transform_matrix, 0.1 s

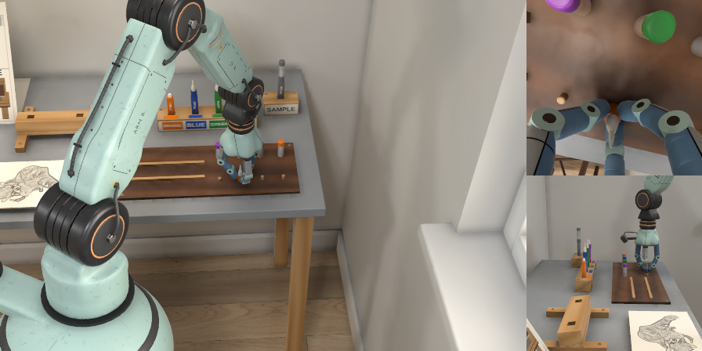R 431 -74 825, 0 1 -100, 27 -96 -1, 8, tips 0 -13 146, 9 6 146, -10 6 146. Base. Camera -658 -606 2015, 65 29 -70, 41 -91 1
matrix: 0.964 0.265 -0.003 0.431 0.265 -0.964 0.006 -0.074 -0.001 -0.007 -1.000 0.825; gripper: 0.008; thumb: 0.000 -0.013 0.146; index: 0.009 0.006 0.146; middle: -0.010 0.006 0.146
base: 0.000 0.000 0.000

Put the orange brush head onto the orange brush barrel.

gripper: 0.000; thumb: 0.000 -0.004 0.142; index: -0.001 -0.001 0.140; middle: 0.000 -0.001 0.140
